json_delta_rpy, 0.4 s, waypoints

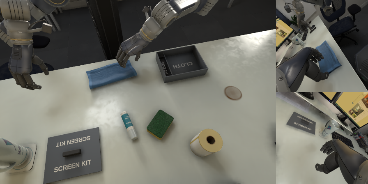R 328 -402 850, 0 0 -100, 77 -63 0, 50, tips 15 14 124, 21 79 125, 4 79 125, -12 80 122, -28 82 109. L 362 -51 797, -3 -14 -99, 17 97 -14, 51, tips 15 -14 124, 21 -80 125, 4 -80 125, -13 -80 122, -27 -82 109. Camera 799 -208 1296, -47 20 -86, 46 89 -5

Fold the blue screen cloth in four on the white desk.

{"right": {"position": {"x": 0.0, "y": 0.1, "z": 0.1}, "rotation": {"roll": 0.0, "pitch": 0.0, "yaw": 0.1}, "thumb": {"thumb_x": 0.0, "thumb_y": 0.1, "thumb_z": 0.0}, "index": {"index_x": 0.4, "index_y": 0.7, "index_z": 0.5}, "middle": {"middle_x": 0.0, "middle_y": -0.1, "middle_z": 0.0}, "ring": {"ring_x": 0.0, "ring_y": 0.1, "ring_z": 0.0}, "little": {"little_x": -0.2, "little_y": -0.5, "little_z": 0.4}}, "left": {"position": {"x": -3.0, "y": 1.0, "z": -49.9}, "rotation": {"roll": 0.1, "pitch": 0.2, "yaw": 1.5}, "thumb": {"thumb_x": 0.0, "thumb_y": 0.2, "thumb_z": 0.0}, "index": {"index_x": 0.0, "index_y": -0.1, "index_z": -0.1}, "middle": {"middle_x": 0.3, "middle_y": -0.4, "middle_z": -0.3}, "ring": {"ring_x": 0.2, "ring_y": 0.3, "ring_z": -0.4}, "little": {"little_x": 0.0, "little_y": -0.2, "little_z": 0.0}}}
